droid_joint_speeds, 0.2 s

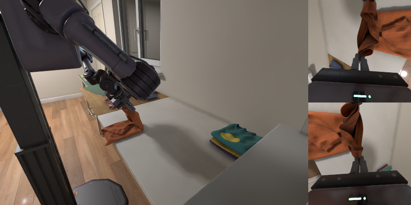R joints 40 35 -86 122 -70 -82 66, 343 -71 967, 57 0 -82, 82 1 57, 4. L joints 38 43 -105 125 37 -80 -25, 349 73 967, 56 0 -83, -83 -1 -56, 5. Torso joints 900. Base. Camera 56 -732 1305, 51 77 -39, 83 -55 -1

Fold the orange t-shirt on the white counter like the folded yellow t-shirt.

[0.35, -0.09, -0.77, 0.04, 0.34, -0.31, 0.29, 0.95, 1.30, -0.40, -1.58, 0.02, -0.18, -0.13, 1.48, 0.95, 0.008, 0.000, 0.000, 0.00]
